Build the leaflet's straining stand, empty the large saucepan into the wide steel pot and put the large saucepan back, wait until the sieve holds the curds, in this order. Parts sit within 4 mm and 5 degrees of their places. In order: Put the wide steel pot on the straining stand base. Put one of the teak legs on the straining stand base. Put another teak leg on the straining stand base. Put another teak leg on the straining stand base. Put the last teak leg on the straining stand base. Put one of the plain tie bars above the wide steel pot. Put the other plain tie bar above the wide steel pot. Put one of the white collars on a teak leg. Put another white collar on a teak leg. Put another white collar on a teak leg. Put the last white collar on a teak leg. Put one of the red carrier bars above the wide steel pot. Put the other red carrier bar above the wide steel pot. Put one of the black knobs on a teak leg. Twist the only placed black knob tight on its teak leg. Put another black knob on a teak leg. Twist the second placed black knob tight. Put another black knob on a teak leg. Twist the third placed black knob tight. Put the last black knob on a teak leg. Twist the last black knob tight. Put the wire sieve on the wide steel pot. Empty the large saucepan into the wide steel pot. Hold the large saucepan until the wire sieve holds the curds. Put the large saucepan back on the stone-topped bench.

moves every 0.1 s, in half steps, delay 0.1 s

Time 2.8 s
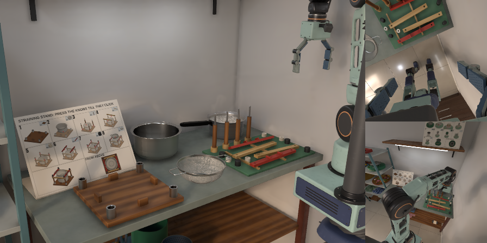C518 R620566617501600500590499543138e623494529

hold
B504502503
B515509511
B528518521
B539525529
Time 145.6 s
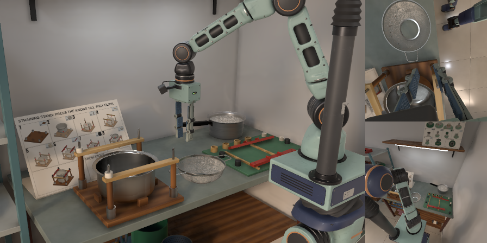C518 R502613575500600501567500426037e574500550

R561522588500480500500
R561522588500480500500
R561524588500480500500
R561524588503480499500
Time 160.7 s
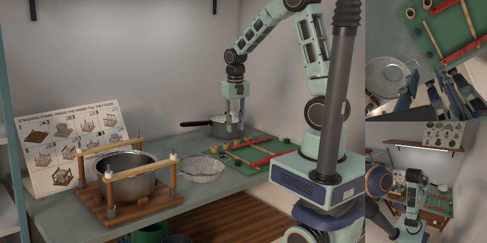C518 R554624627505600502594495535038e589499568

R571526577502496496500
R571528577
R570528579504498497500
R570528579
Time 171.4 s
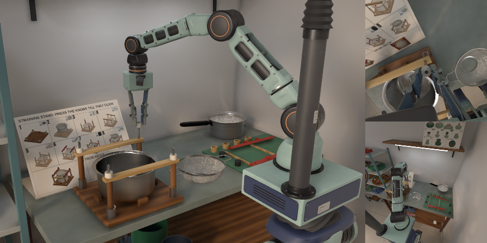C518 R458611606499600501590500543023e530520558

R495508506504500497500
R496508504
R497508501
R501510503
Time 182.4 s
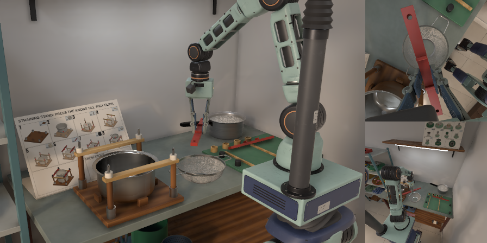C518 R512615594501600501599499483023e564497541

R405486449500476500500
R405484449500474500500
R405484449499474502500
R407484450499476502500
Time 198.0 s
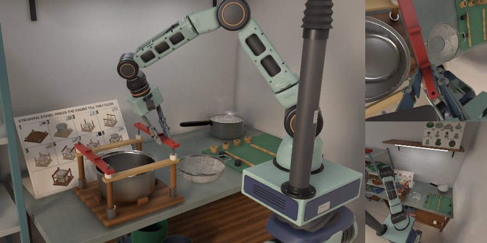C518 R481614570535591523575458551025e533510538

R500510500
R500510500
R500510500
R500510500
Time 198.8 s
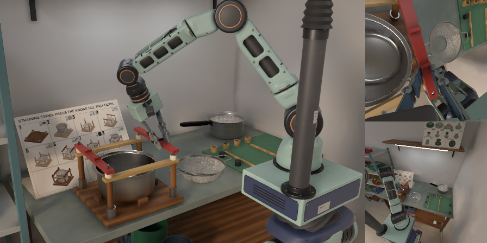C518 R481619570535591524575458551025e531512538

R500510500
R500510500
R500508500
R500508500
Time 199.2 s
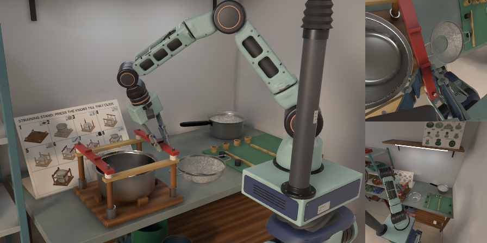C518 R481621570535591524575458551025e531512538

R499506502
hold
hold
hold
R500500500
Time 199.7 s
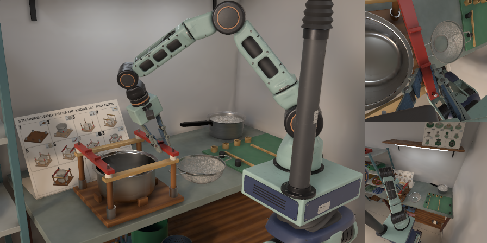C518 R481621570535591523575458551025e530513539

hold
hold
hold
R500500500500500500517
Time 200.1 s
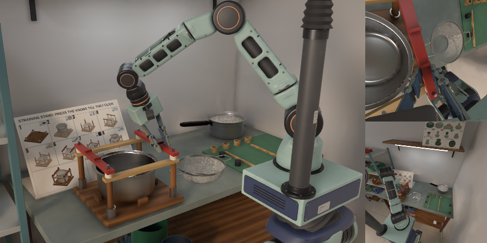C518 R481621570535591523575458551025e530513539

hold
hold
hold
hold
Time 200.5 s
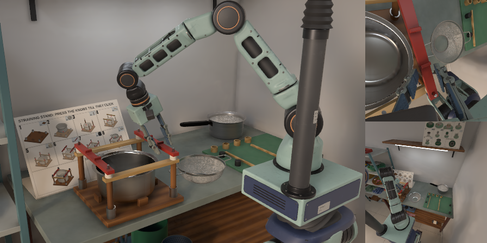C518 R481621570535591523575458551042e530513539

hold
R495486497
R490468493502500501500
R496442496
R510430507499504502500
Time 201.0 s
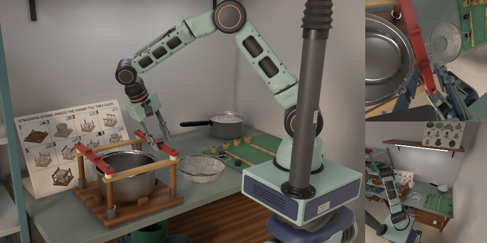C518 R480617569535591524575458550042e531512538

R540454531498512508500
R570490552497520510500
R584518561496524512500
R583532563496524512500
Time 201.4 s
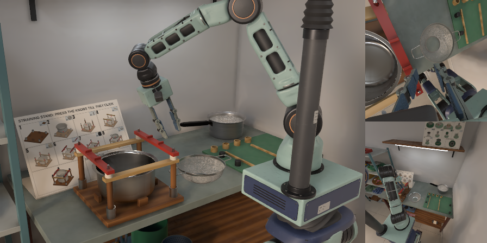C518 R490610577532593519582463543042e541506539

R581538562498522513500
R583540563498524513500
R584538561496524512500
R584538561496522512500
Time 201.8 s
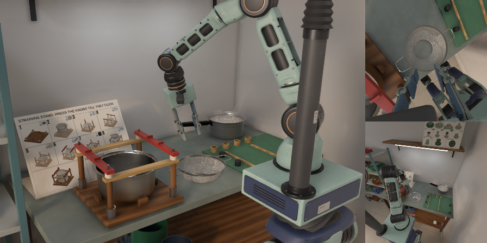C518 R508618590526596512592472528042e551501542

R581536562499522511500
R581536562499524511500
R581538562498524513500
R584538564498524513500
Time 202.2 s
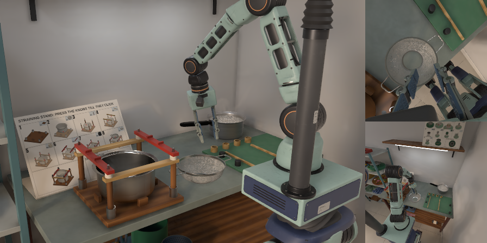C518 R526626603519598506597481511042e557500547

R584536561499522511500
R581538562499522511500
R581538562498522513500
R579540561498524513500
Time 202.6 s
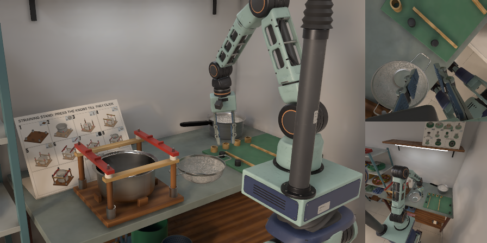C518 R544635617510599502599490495042e561502556

R566550551498524513500
R548558537499522511500
R527552522501514507500
R512538508500510504500
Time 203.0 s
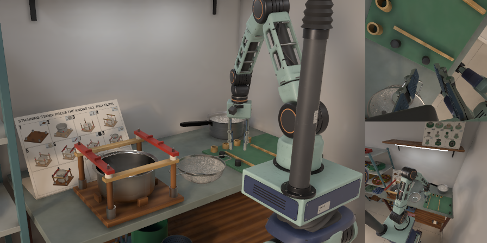C518 R558646626502600499598498478042e566507569

R502520501
hold
hold
hold
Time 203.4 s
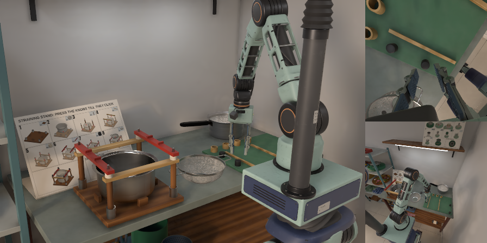C518 R558650627500600499597500475042e566510574

hold
R499514502
R499528502
R499538502
R499540502502500501500
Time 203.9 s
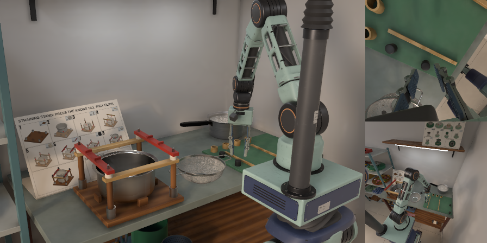C518 R558652627500600499597500475042e566511576

R500536500
R500526500
R500514500
hold
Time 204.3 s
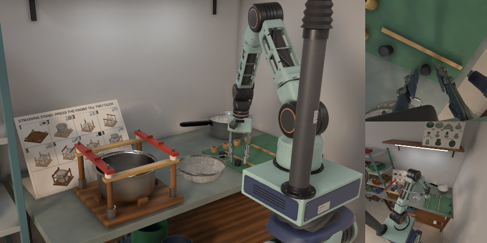C518 R558660627500600500597500475042e564515580

hold
R500500500500500500460
R500500500500500500460
R500500500500500500460
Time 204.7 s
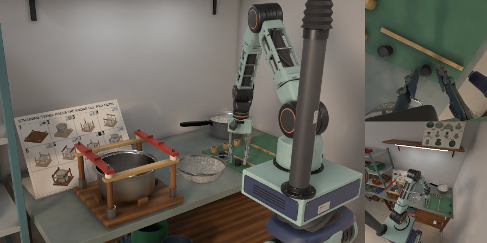C518 R558660627500600500597500475039e564516581

R500500500500500500466
hold
hold
hold
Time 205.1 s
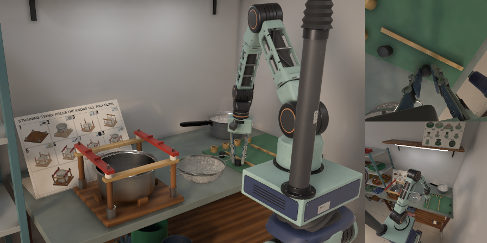C518 R558660627500600500597500475024e564516581

hold
R498482499
R499462497
R495436493
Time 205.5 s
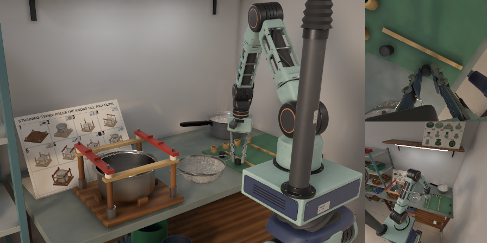C518 R558658627500600500597500475024e565515580

R487418489
R471408477
R457410461
R443424448
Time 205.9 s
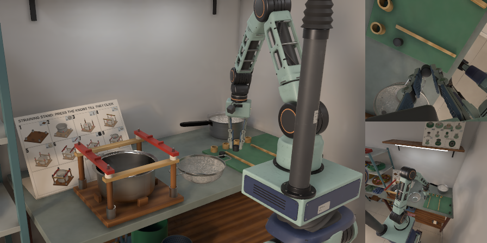C518 R554640623500600501597500475024e566506567

R431440437
R424458433
R421468430
R419470429
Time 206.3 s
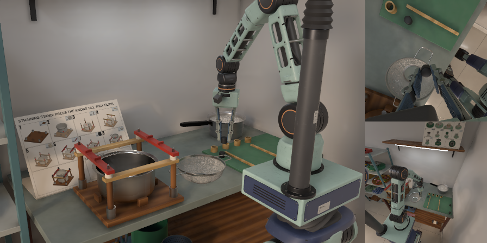C518 R538628610500600501597500475024e566499552

R420470427
R420470427
R420472427
R418470426
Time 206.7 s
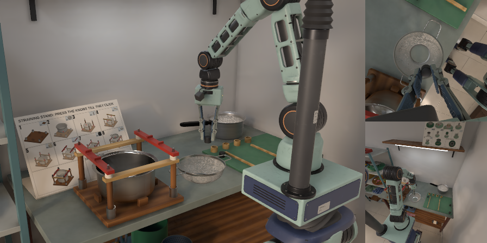C518 R521621595500600501597500475024e566497543

R419470429
R419470429
R420472427497500501500
R422472428
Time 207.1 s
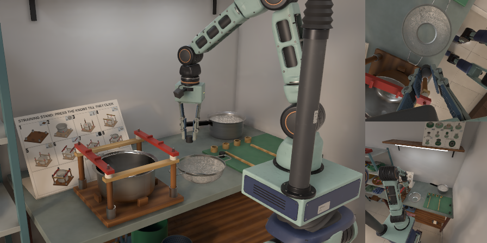C518 R503615579501600501597500475024e564496538

R419470429
R419470429
R419470429
R420472427
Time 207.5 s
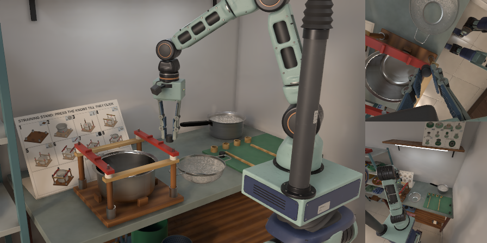C518 R485608564500600500597500475024e559497536

R420472427
R421470430
R419470429
R420472427
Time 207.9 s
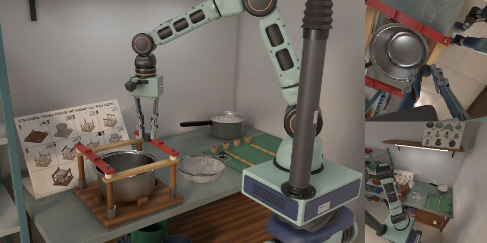C518 R468602548500600500597500475024e550500534

R420474427
R418486426
R423506431
R436536444
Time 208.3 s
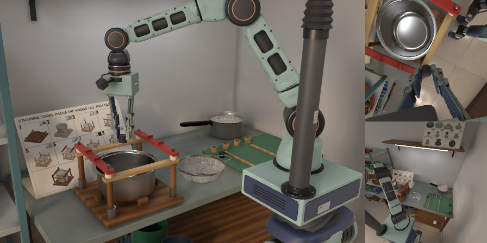C518 R450598533500600500597500475024e537507531

R457556461
R477556480
R492542494
R500522500
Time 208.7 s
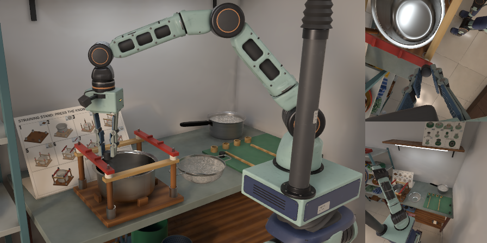C518 R442608525500600500597500475024e527514528

hold
hold
hold
hold
R500504500
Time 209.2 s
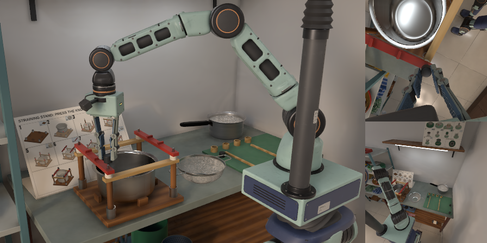C518 R442610525500600500597500475024e526515528

R500508500
R500510500
R500510500
R500510500
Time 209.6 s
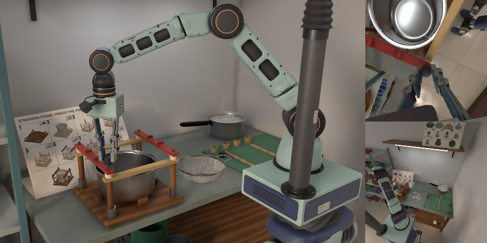C518 R442612525500600500597500475024e526515528

R500510500
R500510500
R500510500
R500510500
